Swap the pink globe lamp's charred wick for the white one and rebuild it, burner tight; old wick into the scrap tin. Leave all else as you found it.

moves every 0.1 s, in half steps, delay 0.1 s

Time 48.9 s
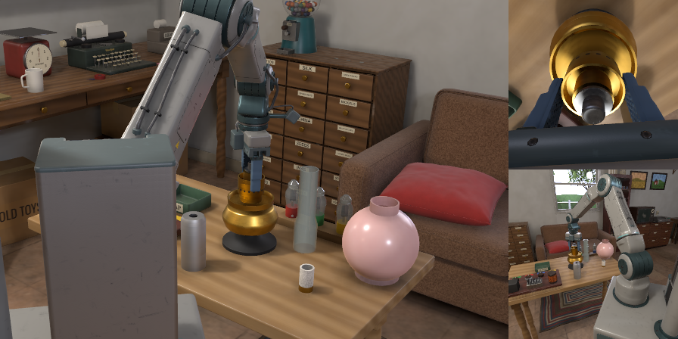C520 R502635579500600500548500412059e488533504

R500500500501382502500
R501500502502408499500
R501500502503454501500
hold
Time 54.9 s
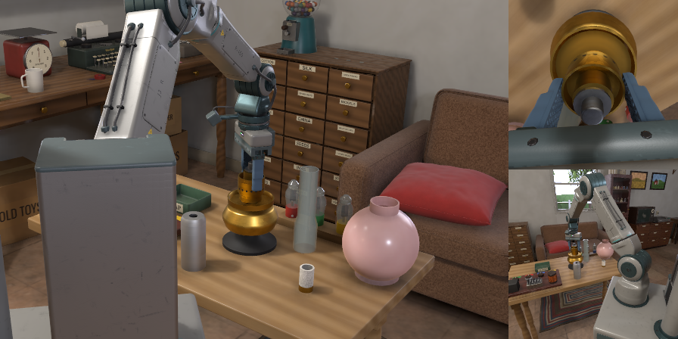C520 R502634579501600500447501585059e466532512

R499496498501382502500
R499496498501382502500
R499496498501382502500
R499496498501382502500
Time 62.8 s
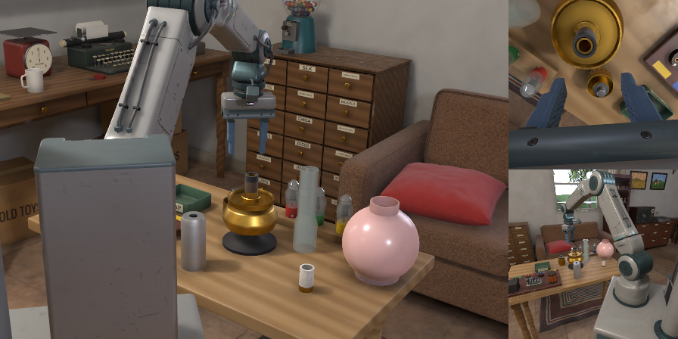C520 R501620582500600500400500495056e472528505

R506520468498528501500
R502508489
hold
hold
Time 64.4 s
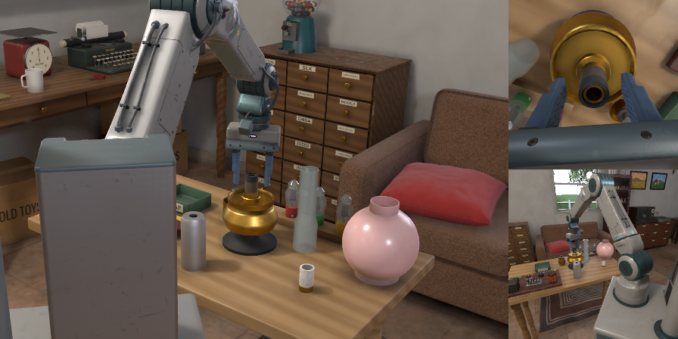C520 R502634579500600500401500512056e474532509

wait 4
R500500500500500500495
hold
hold
R500478500
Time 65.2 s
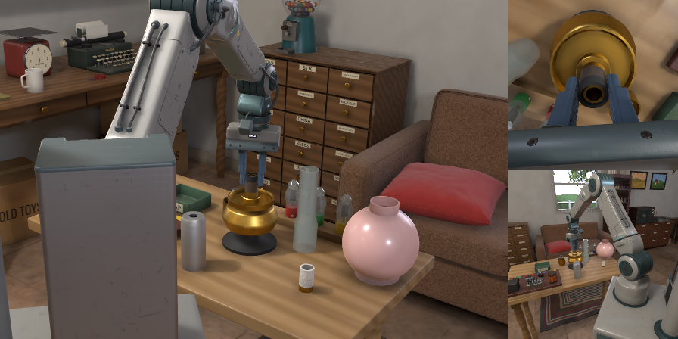C520 R503634579500600500401500512028e474532509

R500452500
R500426500
R496420505
R475440528500502500500
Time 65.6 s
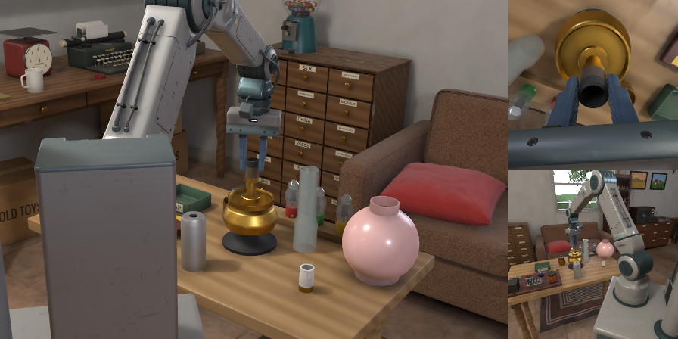C520 R502621580500600500401500512028e472528505

R452474554500504500500
R436512571
R436536574500504500500
R437550573500504500500
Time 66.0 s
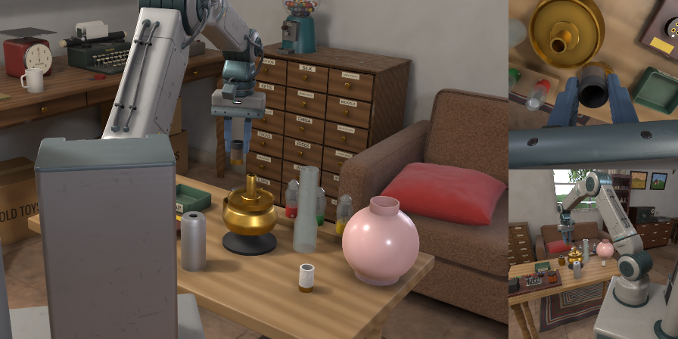C520 R491621592500600500401500514028e468533513

R437554573500504500500
R437556573500504500500
R438558570502504499500
R440560569503504501500
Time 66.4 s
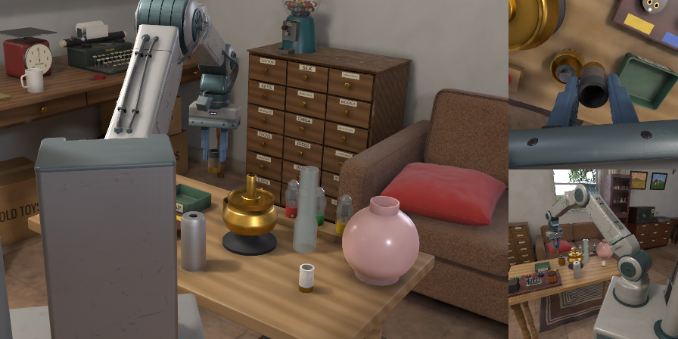C520 R477633607500600499401500517028e463544526

R439562567
R441562568500504500500
R444560564500504500500
R453550553
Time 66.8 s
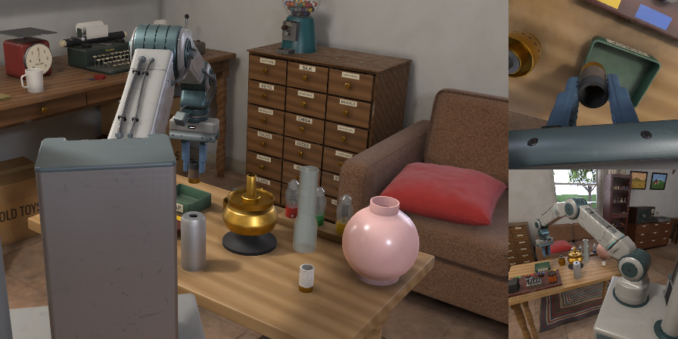C520 R465646621500600499402500520028e458560538

R465538539
R482520521503502501500
R494508509
R501498502500500500500
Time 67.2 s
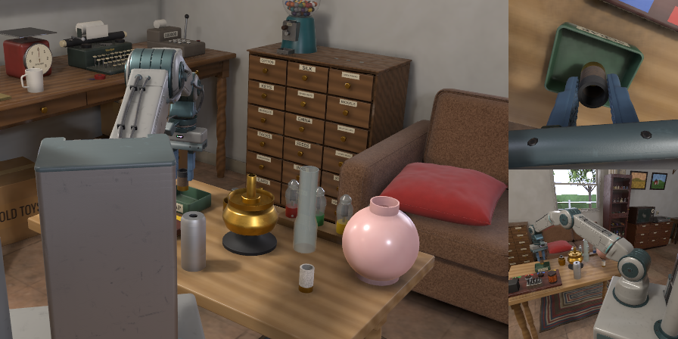C520 R460651627500600500402500521028e456568542

R500498500
hold
R499502498
R503520501
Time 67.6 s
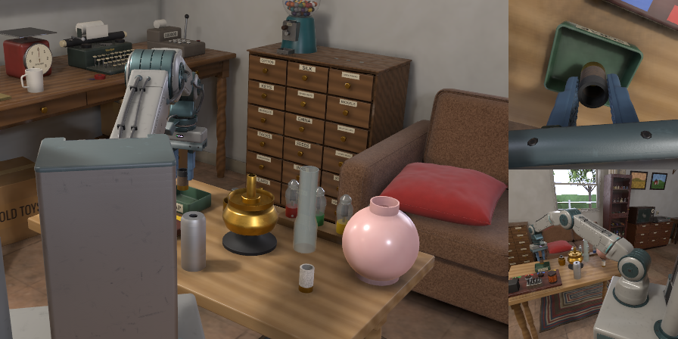C520 R460651627500600500402500520028e456568542

R503542501
R503548501
R500538500
R500530500
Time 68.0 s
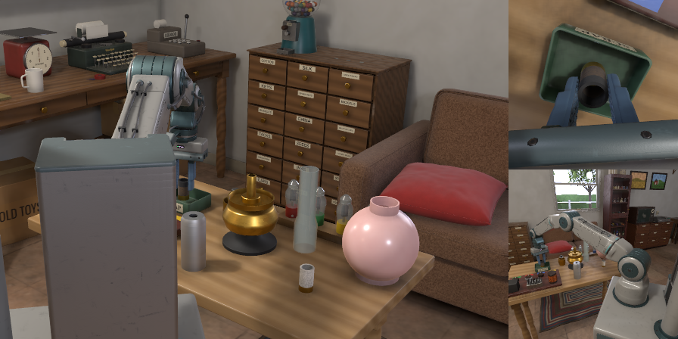C520 R460659627500600500402500520028e456572544

R500526500
R500516500
R500504500500500500520
hold
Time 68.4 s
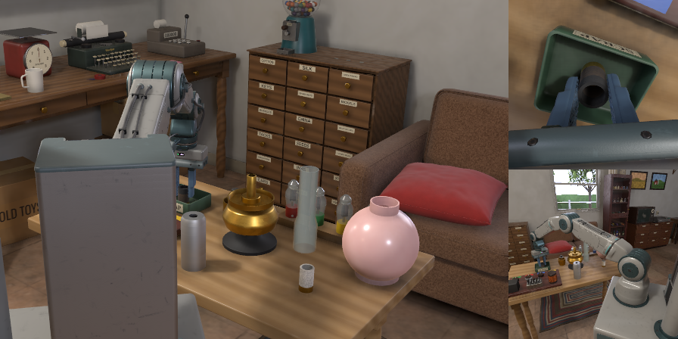C520 R460663627500600500402500520046e456574545

hold
hold
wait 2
R500474500
R502446496
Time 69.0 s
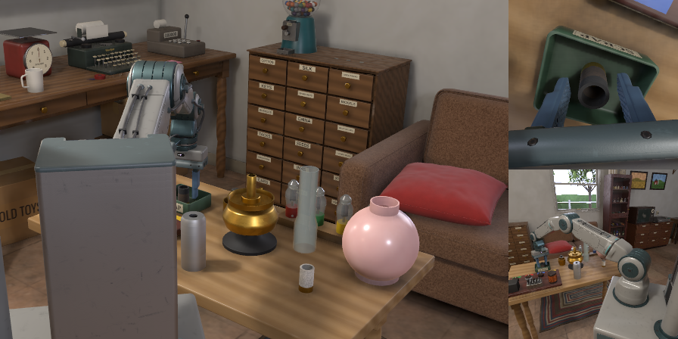C520 R460663627500600500402500520048e456573544

R506422480502504499500
R513418456500510500500
R519424433500512500500
R526440415500514500503
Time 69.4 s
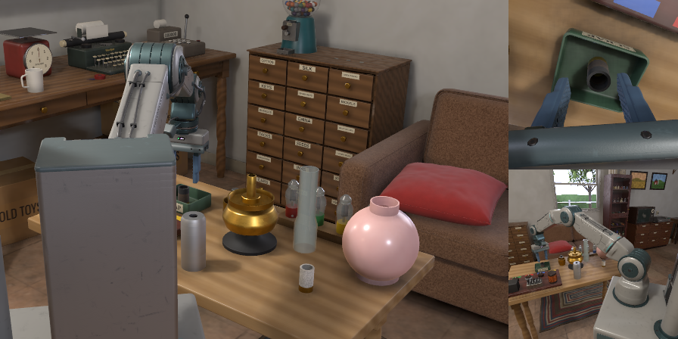C520 R462647621500600500403500525048e456557536

R532456404500516500500
R536468399498516501500
R540478399498516501500
R543482399499514498500
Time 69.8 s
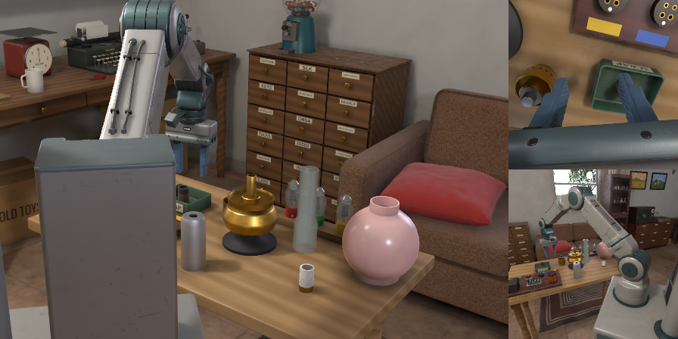C520 R469639601500600501406499535051e459539521

R548488401499514498500
R551492401498516501503
R555498404498516501500
R559500406499516498500
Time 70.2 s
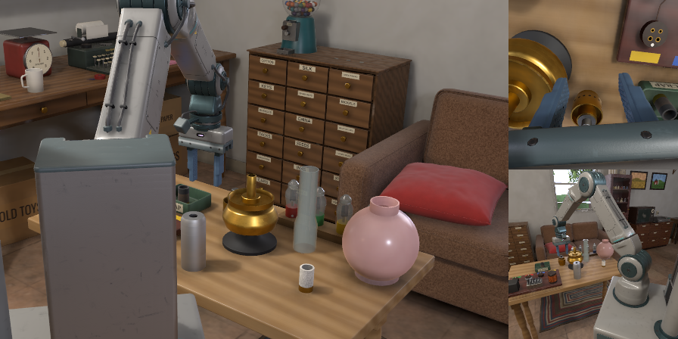C520 R480636581500600501411499546054e462528508

R563504408499514498500
R565506412498514501500
R569510414498516501500
R573512418500516500500
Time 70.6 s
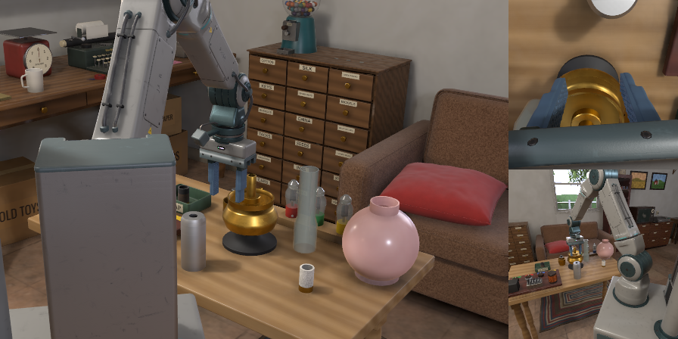C520 R493637562500600501416499555054e465523498

R574516420500514500503
R578518422499514498500
R579522426499514498500
R579526431500516500500
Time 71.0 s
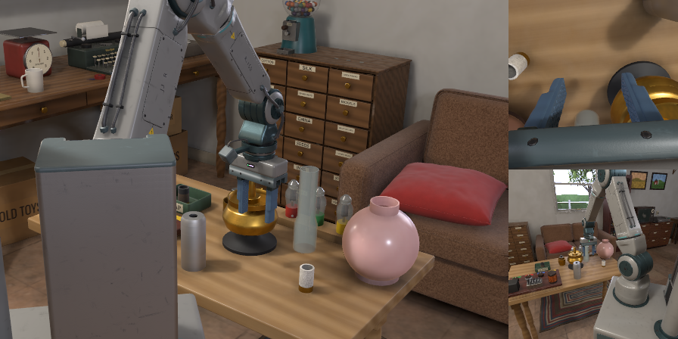C520 R509641545500600501423500564057e471522494

R580534432500516500500
R576538437500514500500
R558542454499512498500
R538540471499508498500
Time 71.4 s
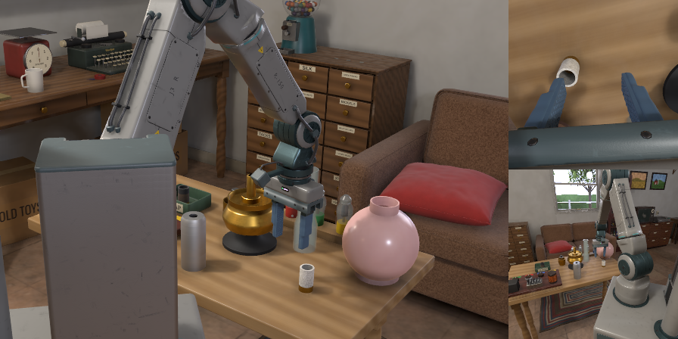C520 R526648532500600501430499572057e480525495

R518526487
hold
hold
R498500501
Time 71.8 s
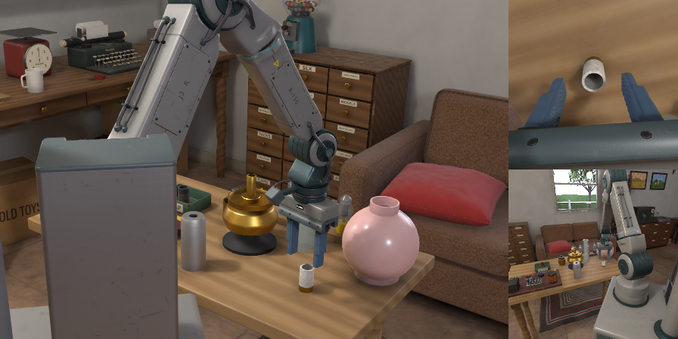C520 R529653529500600500432500573057e483527496

hold
hold
R508520505
R513540509
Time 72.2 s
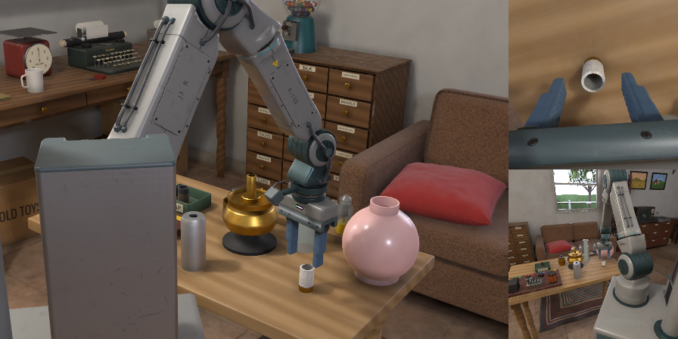C520 R529654530501600500432500573057e484527497

R511548510
R505542504
R500534500
R499530498
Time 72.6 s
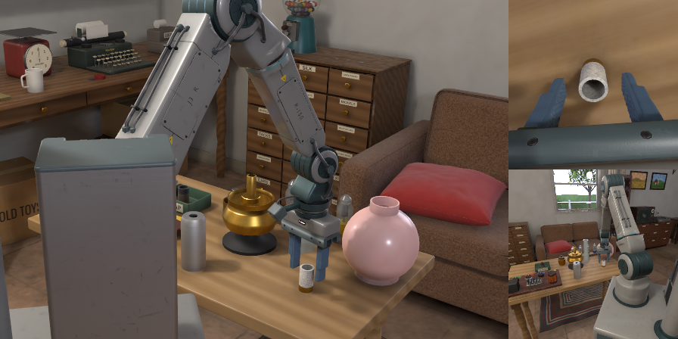C520 R531663531501600500432500573057e489533502

hold
R500506500
hold
R500500500500500500467
hold
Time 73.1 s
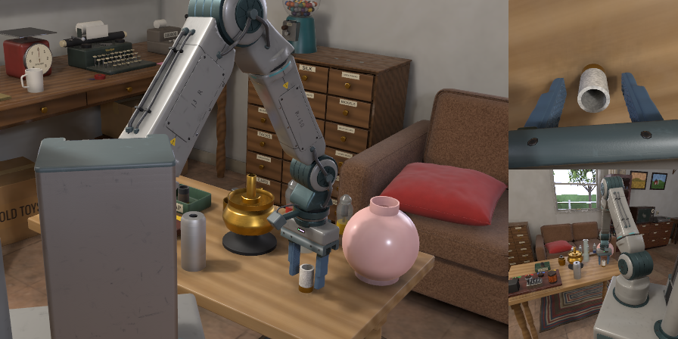C520 R531665531501600500432500573057e490534503

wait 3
R500500500500500500495
hold
hold
R499472503
R495444508500496500500
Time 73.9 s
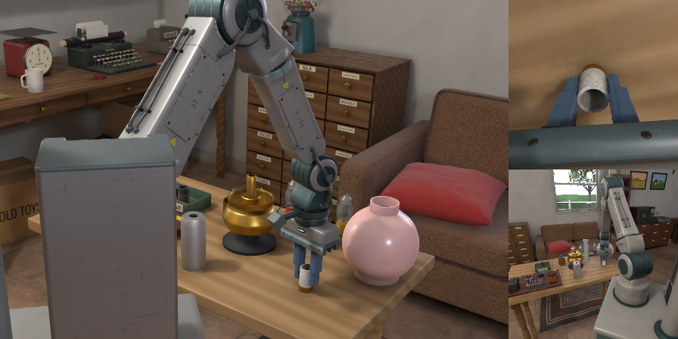C520 R531665531500600500432500573029e489533502

R484420527500486500500
R472416546500478500500
R466416562498472501500
R463420569500470500500
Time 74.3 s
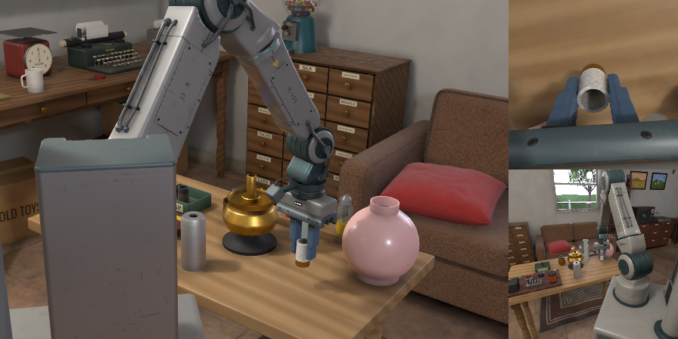C520 R527649537501600500424500565029e480526497

R459426573500470500500
R456430576501470502500
R455434578501470502500
R456436580500470500500
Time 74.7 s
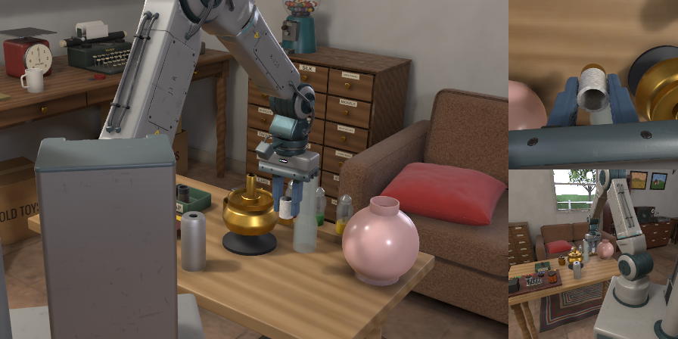C520 R518633553500600501412500547029e473524496

R455440583500470500500
R454446584500468500500
R454454584500466500500
R455466578500468500500
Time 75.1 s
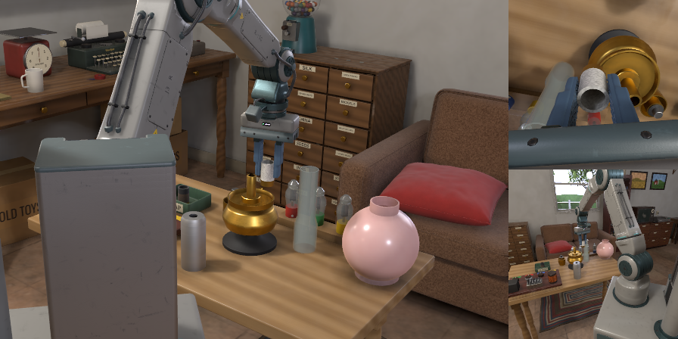C520 R508621570500600500403500526029e470525500

R470494554500478500500
R486520526501490502500
R497522507
hold
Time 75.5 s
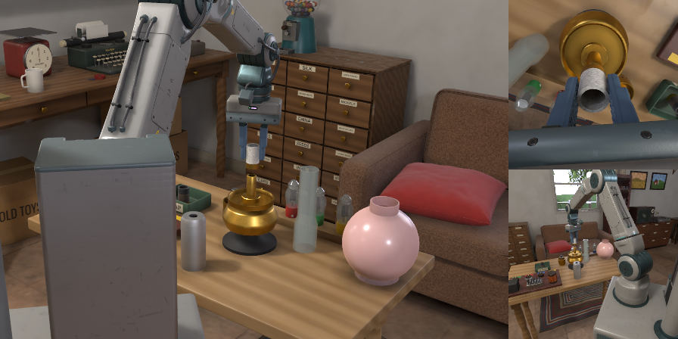C520 R502621579500600500401500512029e470528505

hold
hold
R500508500
R500516500
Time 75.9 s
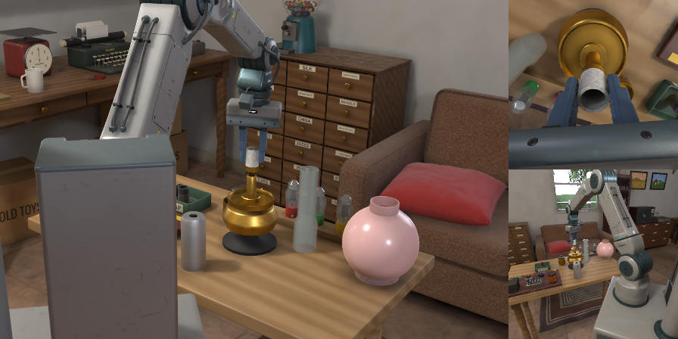C520 R502621579500600500401500512029e471528505

R500520500e509504504
R500516500
R500510500
hold
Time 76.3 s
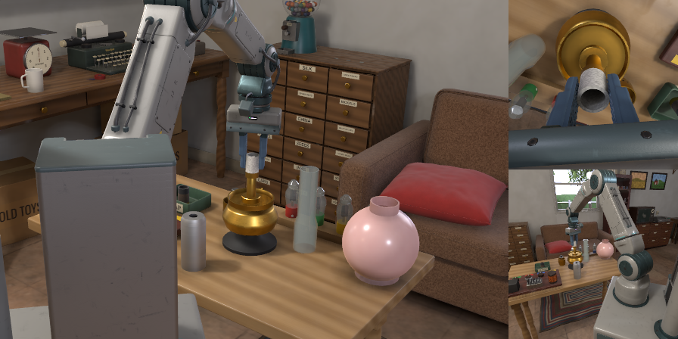C520 R503625579500600500401500513029e472529506

R500500500
hold
hold
hold
R500518500
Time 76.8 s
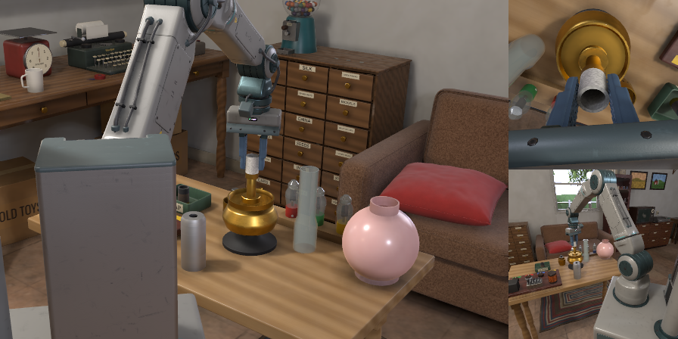C520 R503625579500600500401500513029e472529506

R500536500
R500544500
R500538500
R499530498
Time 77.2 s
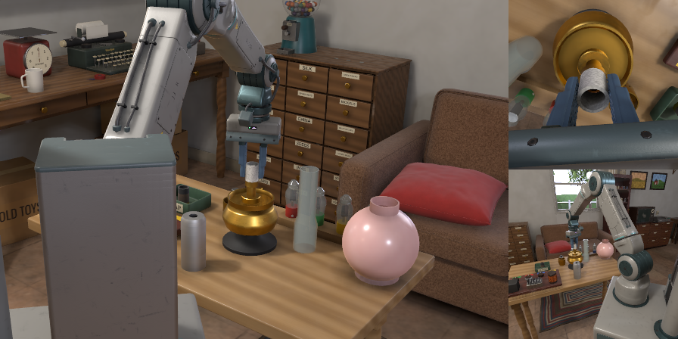C520 R503632579500600500401500512029e473531509

R500524500
R500516500
R500506500500500500528
hold
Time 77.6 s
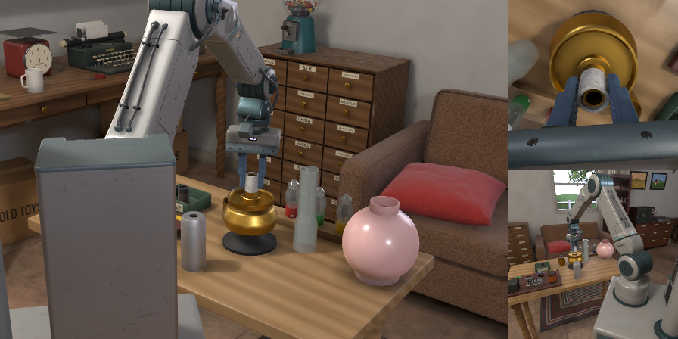C520 R503636579500600500401500512029e473532510

hold
hold
hold
hold
R500474500
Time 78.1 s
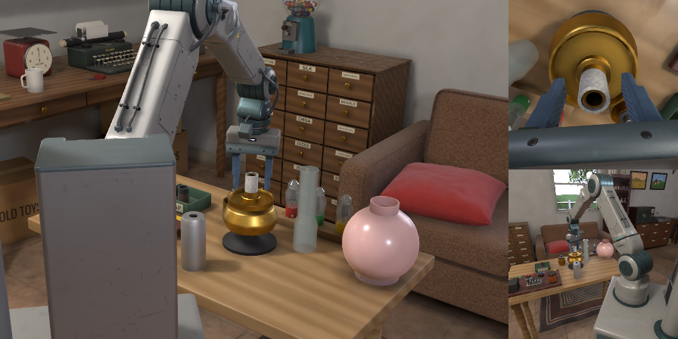C520 R503636579500600500401500512057e473532510

R495446503500496500507
R474428512502480499500
R451434524500460500510
R436468541499442498500
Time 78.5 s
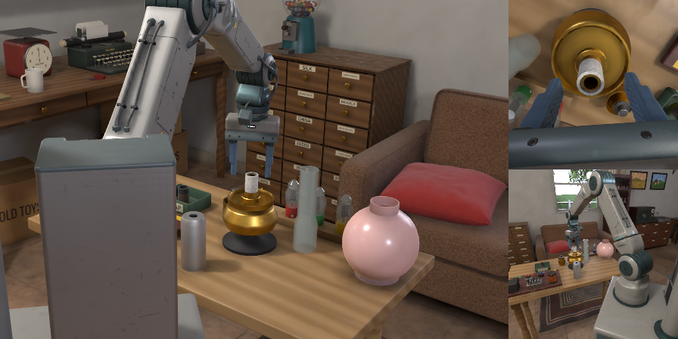C520 R499625581500600501400500503073e471529506

R438508556500434500509
R463544569500430500500
R492562574500432500500
R520572573500438500500
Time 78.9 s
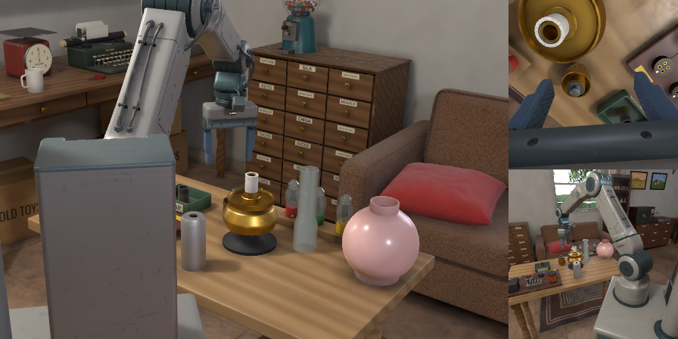C520 R489628593500600500410500456083e472536516

R536574567503444501500
R537566550503458501500
R528552532503474501503
R512530516502488499500
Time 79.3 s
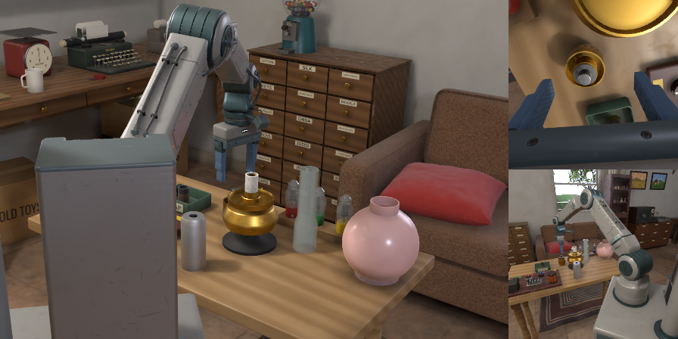C520 R495643605500600500431500427084e479550527

hold
R500500500500500500500
hold
R502500499
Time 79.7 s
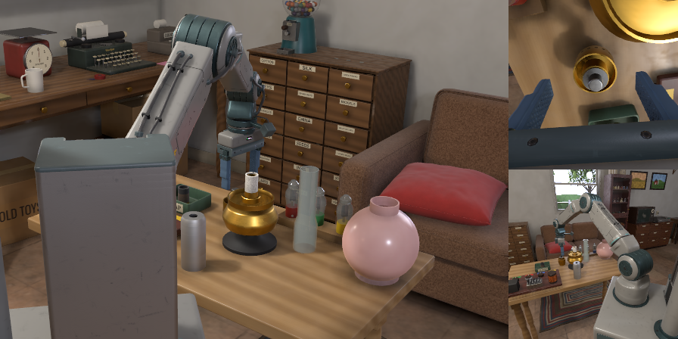C520 R496645607500600500434500425086e479551528

hold
hold
hold
R491526508
R482554513
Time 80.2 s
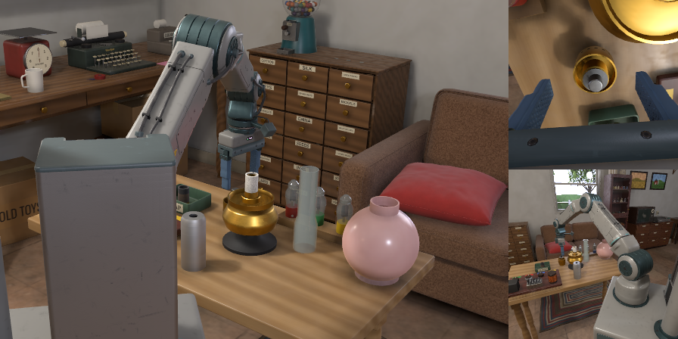C520 R496645607500600500433500425086e479552528

R486568511
R494564506
R498552501
R498540501
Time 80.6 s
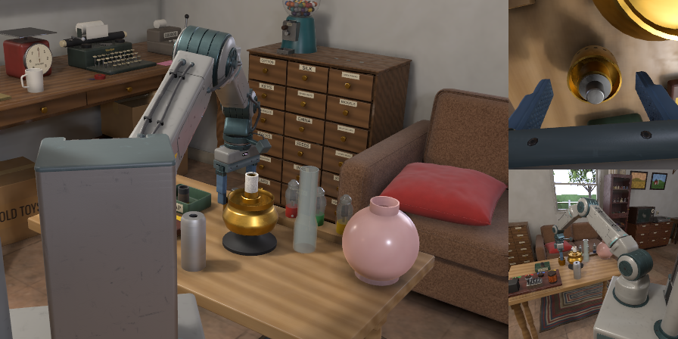C520 R494659609500600500433500425086e479559533

R499522498
hold
hold
R500498500500500500460
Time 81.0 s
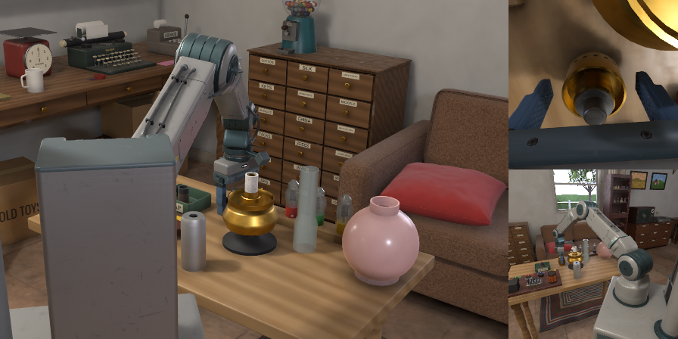C520 R493663608500600500433500425086e480560534

R500498500500500500460
R500498500500500500460
R500500500500500500490
R500500500500500500490
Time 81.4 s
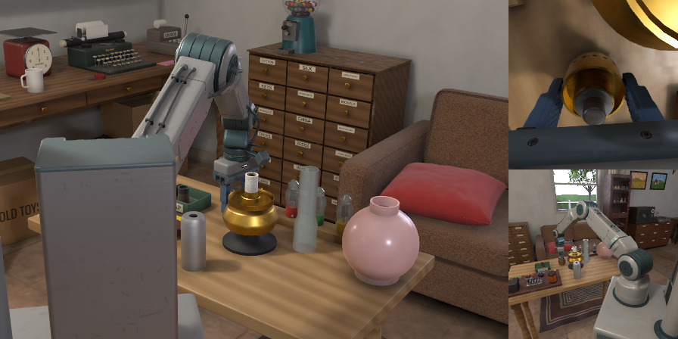C520 R493663608500600500433500425059e480560534

R500500500500500500490
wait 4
R500472500
R500442500
R501410497502494499500
R501396494500486500500
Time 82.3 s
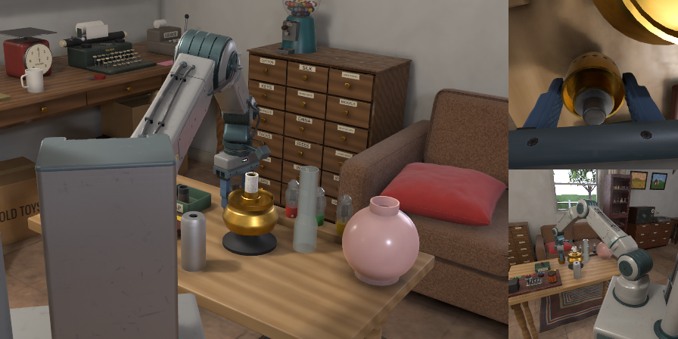C520 R493655608500600500434500425059e479555531

R504388491500474500500
R505390485500464500500
R508390479500452500500
R509394473500442500500
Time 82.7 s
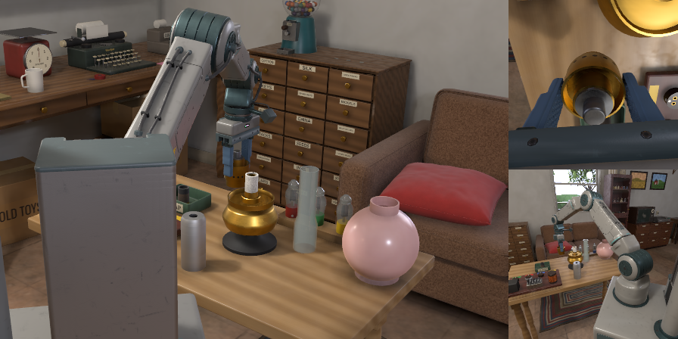C520 R494632606500600500451500413059e479545522

R512406466500434500500
R511420462500430500500
R510436460500426500500
R512450459500424500500
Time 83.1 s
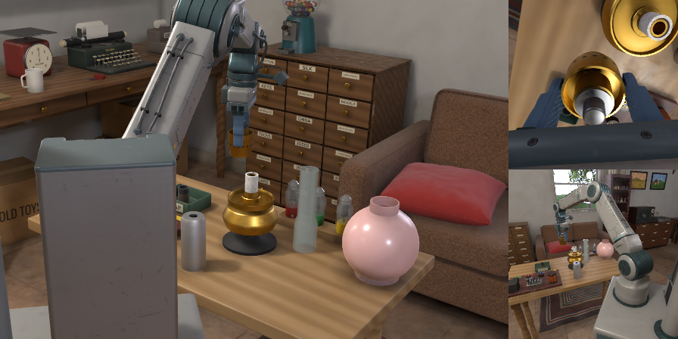C520 R496613599500600500497500400059e481537513

R512466459500424500500
R512476459500426500500
R511488458500426500500
R509496459500426500500
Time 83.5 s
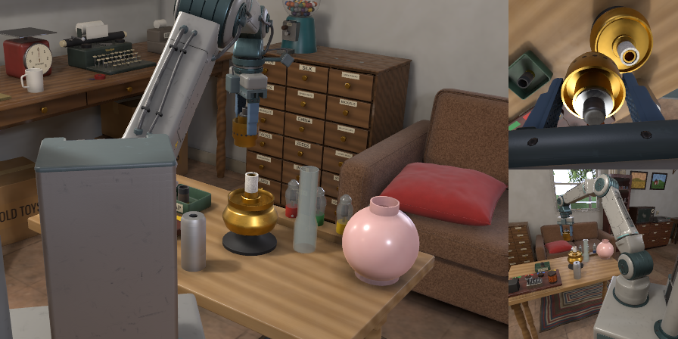C520 R499607590500600500549500413059e484532504

R510508460500426500500
R511520462500428500500
R510540467500434500500
R507556474501446502500
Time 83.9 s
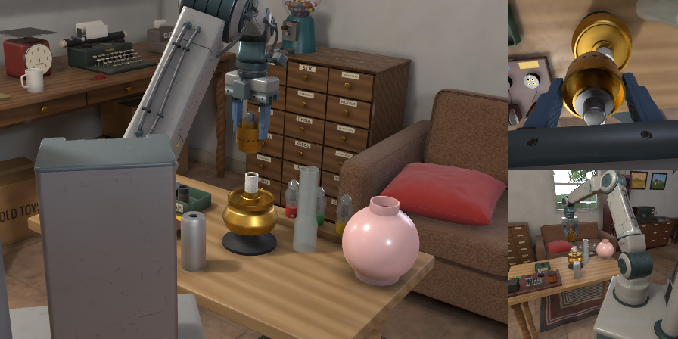C520 R502610582500600500586500449059e487529498

R505564485500468500500
R501560494500488500500
R500550500
R500540500
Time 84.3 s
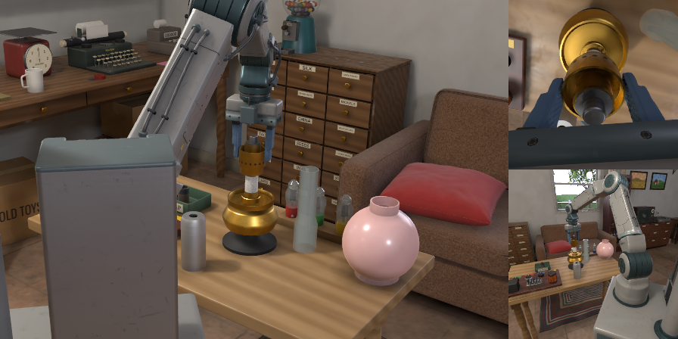C520 R502623579500600499595500468059e490532499

R500522500
hold
hold
hold
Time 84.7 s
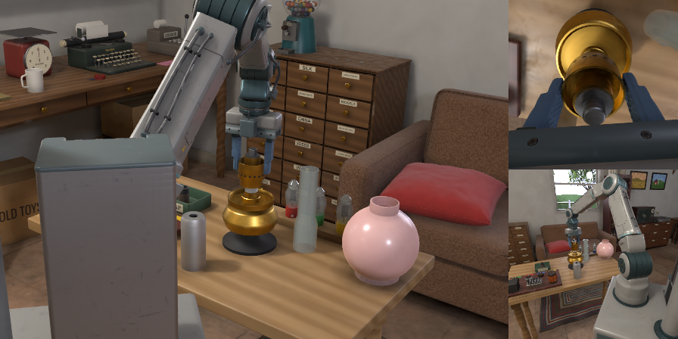C520 R502627579500600499595500467059e491532500

R500510500
R498520501
R500520500
R500510500
R500504500
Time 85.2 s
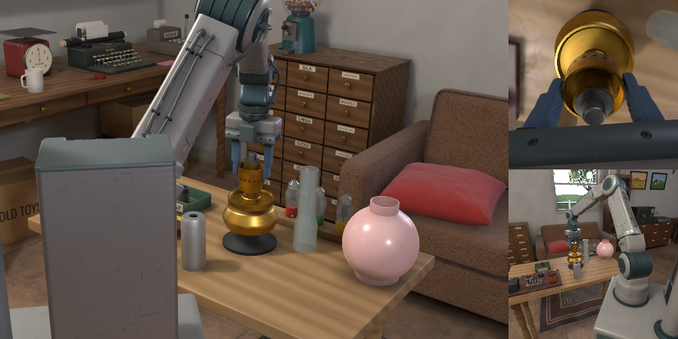C520 R502630580500600499595500468059e492534501

R500506500
hold
hold
hold
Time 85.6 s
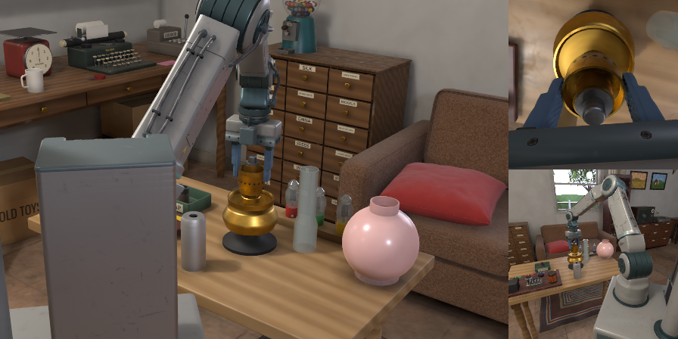C520 R502631580500600499595500467059e492534502

R500508500
R499516498
R499518498
R500516500
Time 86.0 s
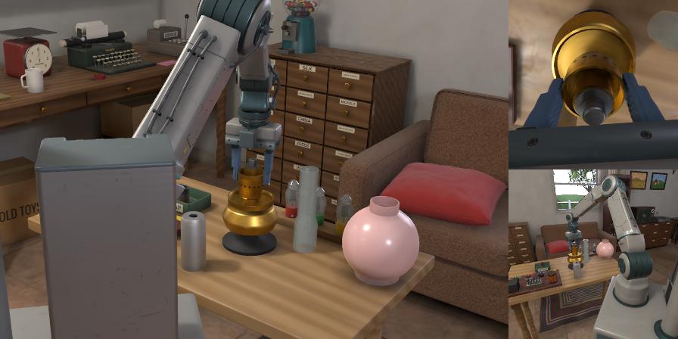C520 R502634579500600499595500467059e492535502

R500510500
hold
hold
hold
